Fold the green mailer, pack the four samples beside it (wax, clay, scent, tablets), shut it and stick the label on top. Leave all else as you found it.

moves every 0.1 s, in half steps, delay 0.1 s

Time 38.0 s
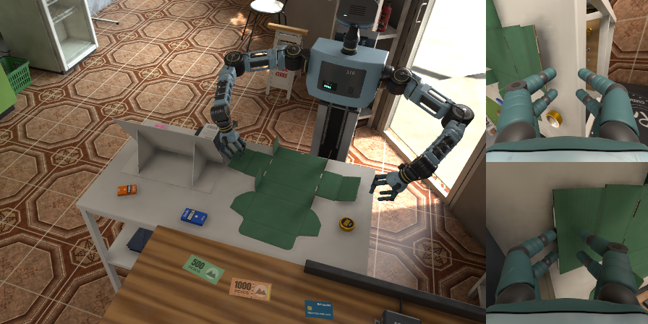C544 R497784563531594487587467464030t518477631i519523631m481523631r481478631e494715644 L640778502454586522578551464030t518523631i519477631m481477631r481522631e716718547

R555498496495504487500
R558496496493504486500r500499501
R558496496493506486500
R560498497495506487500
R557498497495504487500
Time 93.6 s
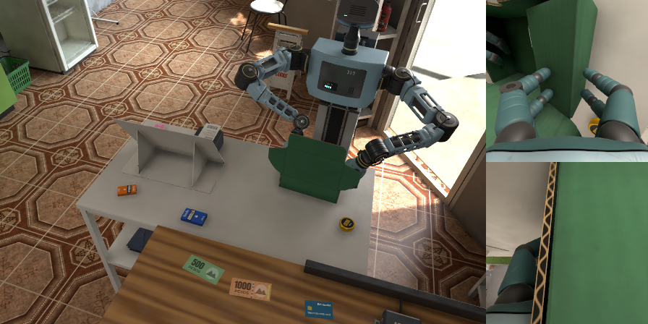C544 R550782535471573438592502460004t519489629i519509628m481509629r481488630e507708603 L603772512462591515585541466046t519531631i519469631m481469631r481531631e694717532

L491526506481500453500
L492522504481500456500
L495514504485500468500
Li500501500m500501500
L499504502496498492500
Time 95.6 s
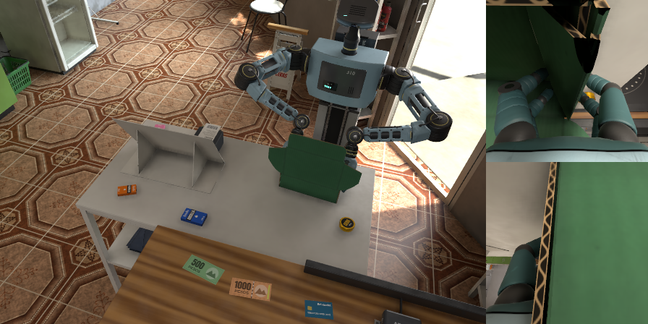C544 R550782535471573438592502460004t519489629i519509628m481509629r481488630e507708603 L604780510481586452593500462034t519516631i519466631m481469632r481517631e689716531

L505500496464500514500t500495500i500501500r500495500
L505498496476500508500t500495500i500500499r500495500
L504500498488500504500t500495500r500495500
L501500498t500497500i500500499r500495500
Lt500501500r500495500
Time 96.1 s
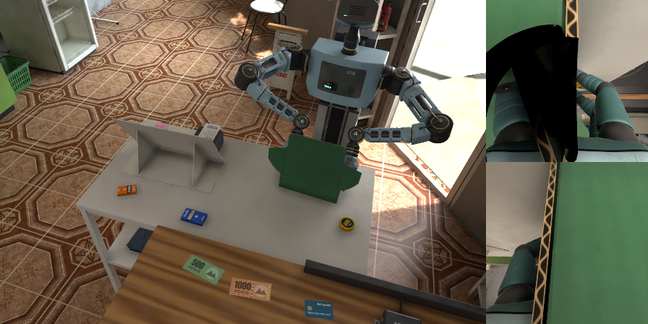C544 R550782535471573438592502460004t519489629i519509628m481509629r481488630e507708603 L605779509473571435592500462032t519509631i519461631m481469632r481510631e692719532

Lt500499499i500502500m500503499r500498499
Lt500490495i500518499m500517496r500486493
Lt500481490i500533493m500531489r500474483
Lt500476485i500543487m500537483r500467475
Lt500478486i500536488m500533484r500469477
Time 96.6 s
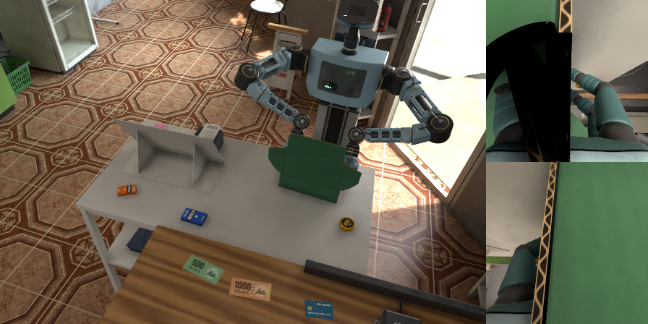C544 R550782535471573438592502460004t519489629i519509628m481509628r481488630e507708603 L605779509473571435592500462024t519505630i519465631m481476630r481505630e692719532

Lt500481488i500528491m500531485r500472479
Li500524492r500474481
Lt500483490m500531485
Li500524491
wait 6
L497504505508500498500t500480487i500531486m500536479r500470476
L497508505515500496500t500479486i500533485m500538478r500469475
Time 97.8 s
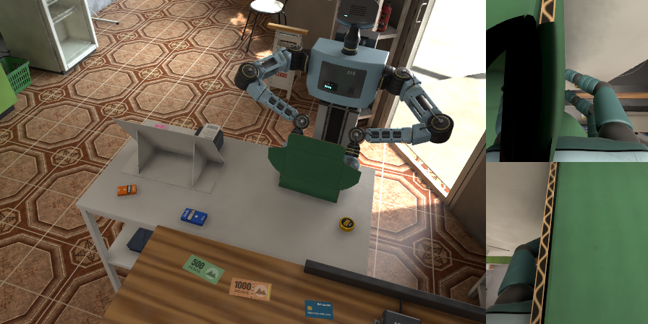C544 R550782535471573438592502461004t519489629i519509628m481509628r481488630e507708604 L606779509473571434592499462011t518502628i519474630m481479630r481501628e692719532

L498512503520500492500
L497512505523500491500
L498506506t501480487m500537478
L497500508512500496500t501481487r500471478
Li500526486e495490497
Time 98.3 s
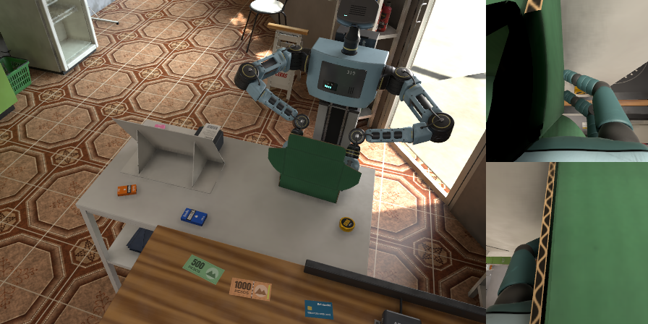C544 R550782535472573438592502461004t519488629i519509628m481509628r481488630e507708604 L606781508476578442592500462003t518500627i519480629m481481629r481499626e692718532

Lr500473479
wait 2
L495500504
hold
Lr499473480
hold
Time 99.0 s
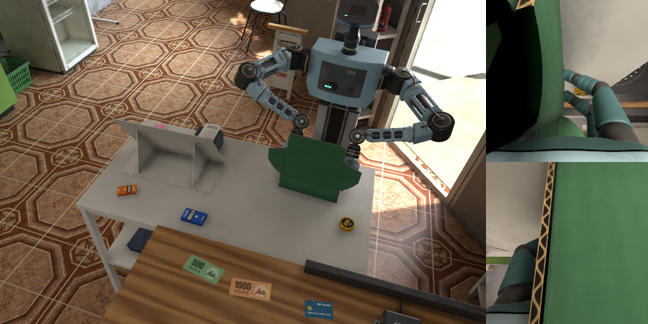C544 R550782535472573438592502461004t519488629i519509628m481509628r481488630e506708604 L606781509477579443592500462003t518499627i519480629m481481629r481499626e692717532

L496500507501500491500t501485491i499522489m499531483r499478486
L496500507496498481500t501487492i499518491m499528486r499482489
L496500507491498467500t501488493i499515493m499526488r499484491
L497502508488498461500t501490494i499514494m499523489r499485492
L497502508482498466500i499513494m499522490r499485492
L498502506472502484500t501492495i499513494m499520491r499485492
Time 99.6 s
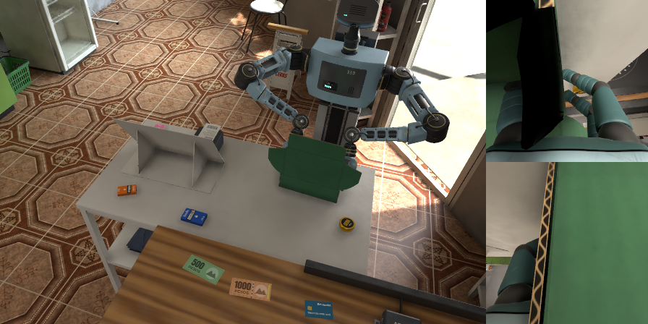C544 R550782535472573438592502461004t519488629i519509628m481509628r481488630e506708604 L606780509488578439592486463004t519499627i519478629m481482628r481502628e685717530

L499502504471506497500t500493496i499513495m499518493r499482490
Li499513495m499517493r499480488
Lt500494497i499512496m499516493r499480488
Li499512496m499515493r499479487
Lt500495497i499512496m499515493r499479487
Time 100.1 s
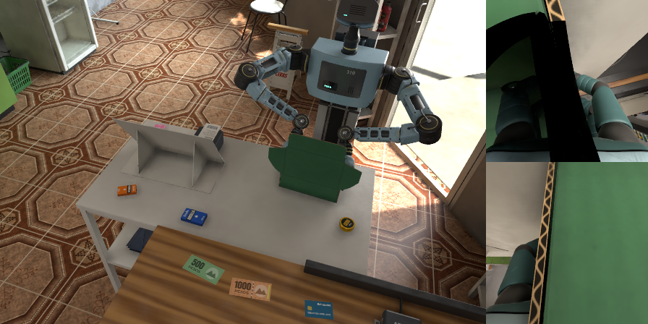C544 R550782535472573438592502461004t519488629i519509628m481509628r481488630e507708604 L606780509491569428590475465005t519499627i519478628m481484628r481504630e681718529

Li499512497m499515494r499479488
Lt500496498i499511497m499514494r499483491
L502504501501502506500i499509498m499512495r499485492
L502506501502502511500t500497499i499508498m499511495r499484490
L502506501502502511500t500498499i499507498m499511496r499483490
Li499506498m499510496r499483490
L502510501i499506499m499510496r499484491
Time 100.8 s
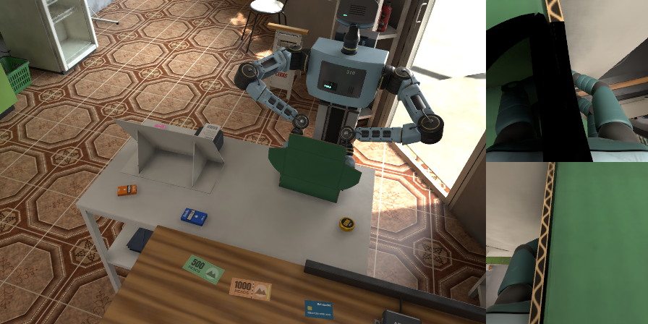C544 R550782535472573438592502461004t519488629i519509628m481509628r481488630e507708604 L606780509488570429591480464005t519500628i519478628m481483628r481504630e683718529

L502516501t500497499i499505499m499510496r499485491
L502522501i499505499m499510496r499485491
L502526501i499505499m499510496r499485491
L502526501497502501500t500494496i500506500m500509497r500484491
Li500505500
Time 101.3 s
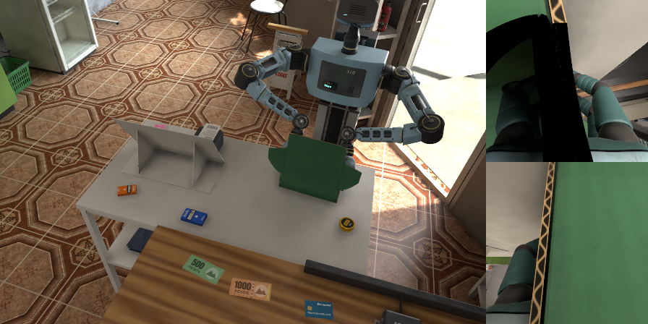C544 R550782535472573438592502461004t519488629i519509628m481509628r481488630e507708604 L606781509488571430591481464006t519500628i519479628m481484628r481504629e683718530

hold
Lr500484491
Lt500494497
hold
hold
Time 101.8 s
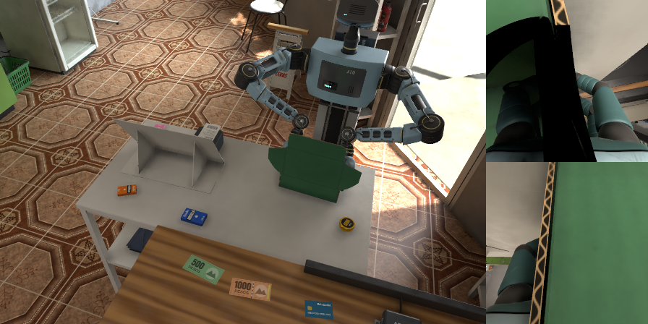C544 R550782535472573438592502461004t519488629i519509628m481509628r481488630e507708604 L606781510488571431591481464005t519500628i519478629m481484628r481504629e683718530

hold
hold
hold
hold
Lt500495498i500503500m500507498r500486492
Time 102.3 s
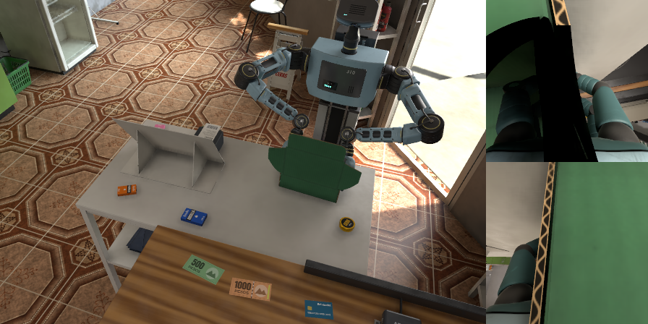C544 R550782535472573438592502461004t519488629i519509628m481509628r481488630e507708604 L606781510488571431591481464006t519500628i519478629m481484628r481504629e683719530

Lt500496498i500502500m500506498r500487493
Li500501500m500505498r500488493
Lt500497498i500501500m500504499r500488494
Lr500489494
Rm500488494 Li500501500m500504499
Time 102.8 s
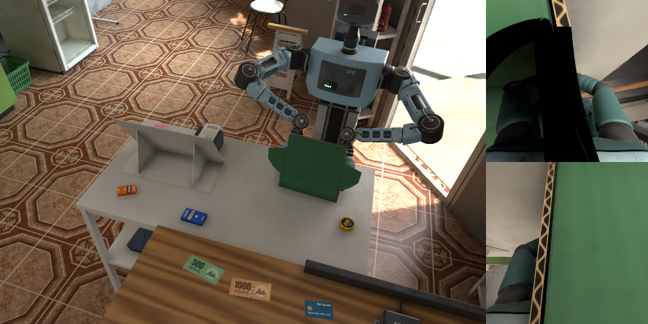C544 R550782535472573438592502461004t519488629i519509628m481509628r481488630e507708604 L606781510488572431591481464007t518500628i519478629m481483628r481504629e683719530

Lt500497499i500500501
hold
R498504496t500504498i500495498m500494497r500508497 Lt500499500i500501500m500502500r500495498
R498502499492498504500t499500500i500499500m500499500r500499500 L501514498t500500499i500501499m500501500r500500501
R497500501t500498500i500502500m500502500r500498500 L501510498t500502500i500498499m500498500r500502500
R497498501493496503500t500496500i500504500m500504500r500496500 L501506498t500504500i500496500m500496500r500504500
R498494503493496503500t500489501i500512501m500512501r500489500 L503504499t500518502i500489501m500487501r500516500
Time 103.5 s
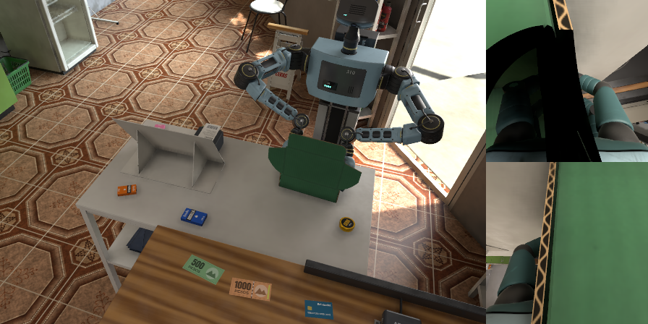C544 R550781535472573437592502461008t518487630i519511629m481511629r481486630e506708604 L606782510488572432591481464010t518503628i519476629m481482629r481507630e683719530

R498484503493496500500t500489501i500514502m500514502r500489501 L503500499t500522502i500489501m500487502r500521500
R499472504496498499500 L499492502494500508500t500518502i500494501m500492502r500516500e507496500
R502460504499498497500 L495478504500500522500i500501501m500499501r500508500e525488502
R503456502509500494500t500498501 L492464504509500530500i500506501m500503501
R503456502518500491500m500502500r500498500 L493456507517500528500t500502500i500507500
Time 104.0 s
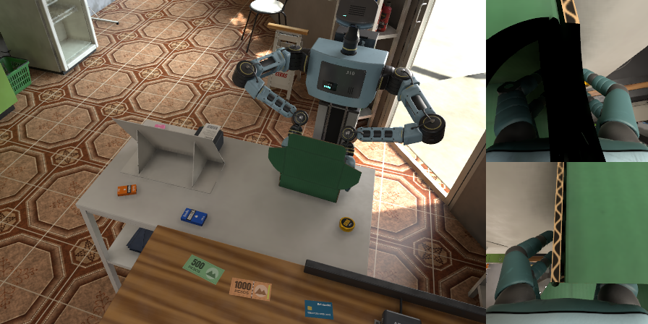C544 R550777536474572436593501463033t518475631i519524630m481524631r481475631e505706606 L605780510484571432592486464040t518524631i519468631m481471631r481525630e684718530

R502460504527500489500 L494454506525500517500i500505500
R501464503532500488500r500499500 L497456505532500502500
R501466503533500486500 L498458503537500491500i500501500
R502468501536500486500 L499460502541500486500
R502472501536500486500e506474494 L501462503542500485500
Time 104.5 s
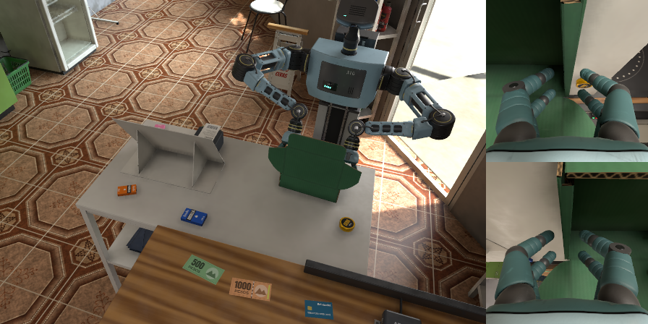C544 R550770536480585451593501463035t518474631i519525631m481526631r481474631e504699608 L604771511479582447593500463036t518526631i519474631m481474631r481525631e690713531

R500474500536500486500e509478489 L501466503542500485500
R500476500534502485500e511482488 L499470502540500484500
R500478500534502485500 L497474501540500484500
R506480499534500485500 L495478504540500484500
R510482499536500486500 L492478512542500485500
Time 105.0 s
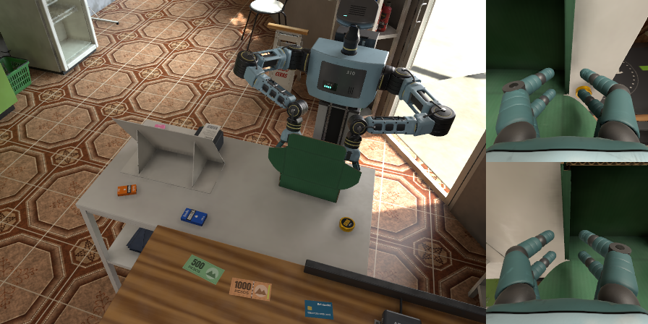C544 R550765536489596474593501463035t518474631i519525631m481526631r481474631e506695606 L604765511490596472593500463036t518526631i519474631m481474631r481525631e687707529

R524484497536500486500 L485482526539500485500
R541486496536500486500 L474486543537500484500
R547490495529500488500 L472490546529500488500
L479494534
R517498500508500496500
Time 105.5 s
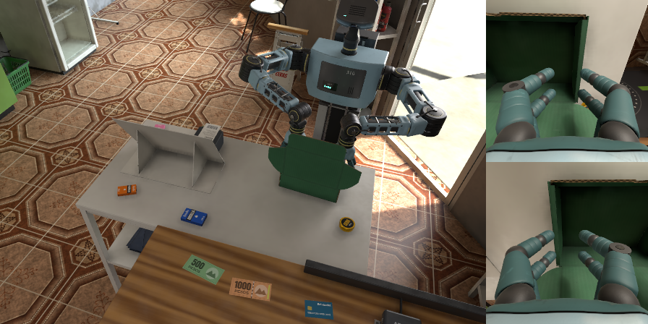C544 R556762536498600498593501463035t518474631i519525631m481526631r481474631e512695599 L600762518499600498593500463036t518526631i519474631m481474631r481525631e678707528

L499498509503500499500
hold
R501500503
L502502501
R499508502 L500508500
R500516500 L501516498500502500500
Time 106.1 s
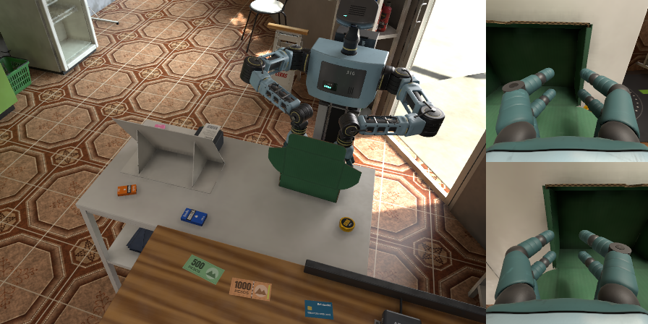C544 R558762536500600500593500463035t518474631i519525631m481526631r481474631e513696597 L600762519500600500593500463036t518526631i519474631m481474631r481525631e676707527

R500524500500502500500 L502522497
R500526500 L502526497
R502524501 L501524498e496502499
R502520501e502504497 L502520501e497502498
R502518501 L502518501
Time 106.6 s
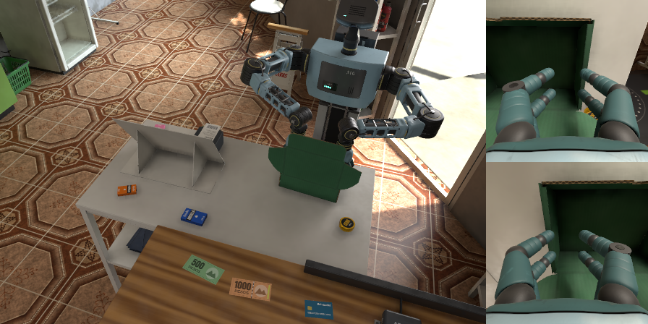C544 R558766536500600500593500463035t518474631i519525631m481526631r481474631e513698596 L600766518500600501593500463036t518526631i519474631m481474631r481525631e676708527

R501518503 L502518501
R499524502 L502524501r500501501
R499530502t500499500 L501528503t500501501
hold
Rr500498501
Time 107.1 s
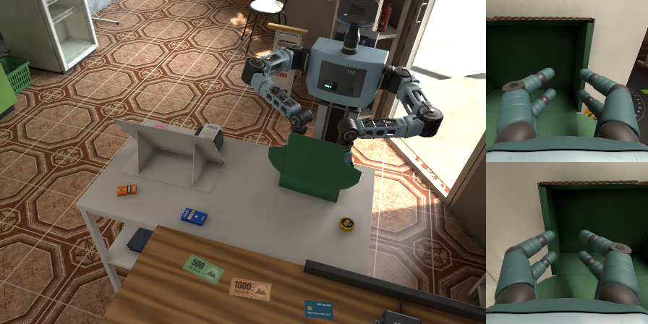C544 R558767536498600500593502463034t518475630i519525631m481526631r481475630e514698595 L600767518501600499593499462035t518525630i519474631m481474631r481524630e675708527

Ri500501501 L500528500t501502502r500503502
Rt501497502
Rt500500501i500496499m500496499r500502501
Rt500504500i500489497m500489498r500508499 Lt501503503r500504503
Rt500508499i500484495m500484496r500514497
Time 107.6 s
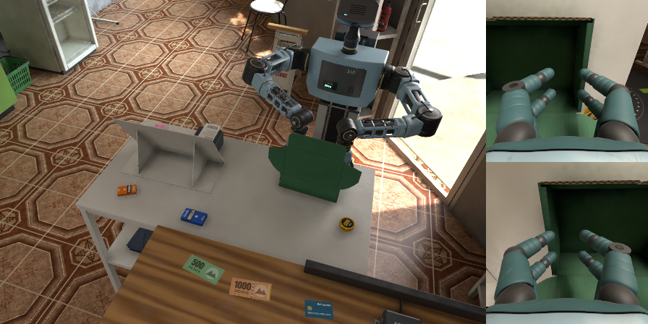C544 R558767536497600501593503463034t518476630i519525631m481525631r481475630e515698595 L600767518502600499593498462034t518525630i519474631m481474631r481524630e674708527

Ri500489497m500489497r500512498 Lr500505503
R506526499t500502501i500499500m500499500r500505500 Lt501503502
R507526497t501495503i500513503m500513503r500490503
R507526497496502495500t501493504
Rt501493504
